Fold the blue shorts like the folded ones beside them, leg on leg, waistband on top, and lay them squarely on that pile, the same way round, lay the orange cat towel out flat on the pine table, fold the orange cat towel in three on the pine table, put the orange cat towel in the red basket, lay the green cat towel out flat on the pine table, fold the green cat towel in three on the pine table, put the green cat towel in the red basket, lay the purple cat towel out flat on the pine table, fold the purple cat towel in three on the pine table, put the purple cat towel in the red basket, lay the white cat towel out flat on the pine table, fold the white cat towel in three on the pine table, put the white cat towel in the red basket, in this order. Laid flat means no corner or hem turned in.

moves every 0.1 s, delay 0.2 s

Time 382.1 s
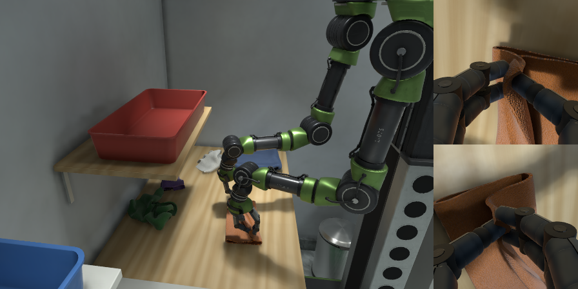C526 R524690511545589494587455481000t500492644i512499645m488501645e600618524 L533692461542590494410543508000t500513644i512495647m488497646e599620419

R485511502 L487507501499500496500
R488511501500500498500 L489507501499500496500
R491509501 L492506501
R495506501500500499500 L494504501
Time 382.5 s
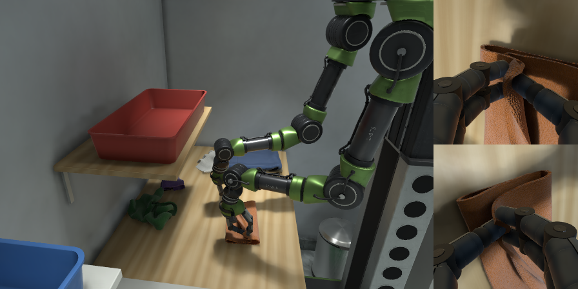C526 R518693512549587494585451481000t500492644i512499645m488501645e591616523 L527694462547588494412548507000t500513644i512495647m488497646e592619423

R498503500 L498502500500500499500
R499501500
hold
L500500500
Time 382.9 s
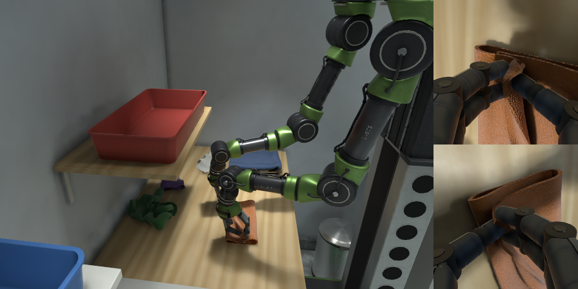C526 R517695512550586493584450481000t500492644i512499645m488501645e587614522 L526696462549587493413550507000t500513644i512495647m488497646e588618425

hold
hold
hold
Rt500525485i500482489m500482489 L500498500t500474485i500521487m500520488
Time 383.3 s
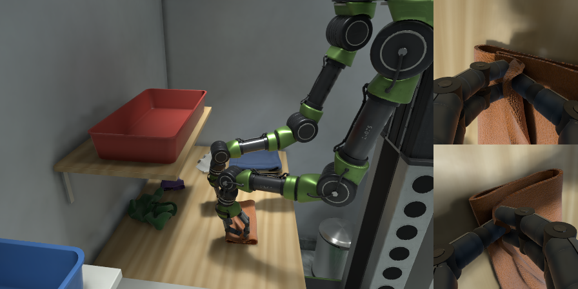C526 R516695512550587494585450481000t500492644i512499645m488501645e586614522 L525696462549587493414550507000t500513644i512495647m488497646e587618425

R500499500t500509494i500498497m500497496 L499497500t500488494i500505495m500503496
Rt500490500i500517501m500515500 L498497500t500507500i500486499m500484500
Rt500483502i500518501m500521501 L498497500t500514501i500480500m500478501
R501499500t500480503i500524502m500522502 L499497500t500517502i500479501m500478501
Rt500488502m500514501 Lt500511502i500487501m500487501
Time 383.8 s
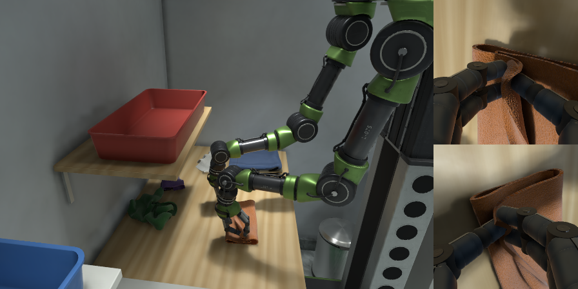C526 R516695512550587494585450481000t500492643i512502644m488505645e586614522 L525695462549587493414550507004t500513643i512491646m488492645e587618425

Rt500496501i500508501m500505501 Lt500504501i500496500m500496500
hold
Rt500501500m500499500 Lt500499500
hold
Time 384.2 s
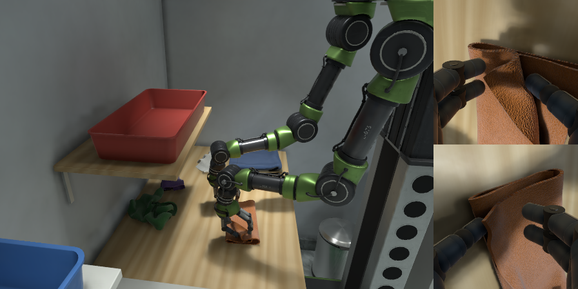C526 R516695512550586494585450481033t500474646i512524646m488525647e586614522 L524695462549587493414550507038t500528646i512473647m488473647e586618425

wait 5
R498499500500500504500 L499499499500500504500
R495498501501500508500 L496500499501500508500
R490498502501500513500 L490500500502500513500
R487498502502500517500 L485500501502500517500
